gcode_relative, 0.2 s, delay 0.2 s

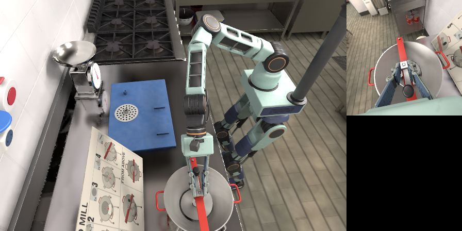R 462 519 174, 1 70 -72, 100 -1 1, 21. Base. Camera 582 785 881, -8 -64 -77, -99 11 1

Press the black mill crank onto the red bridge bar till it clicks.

G91 G1 X0.5 Y1.3 Z8.1 A0.0 B0.0 C0.0 S0.9
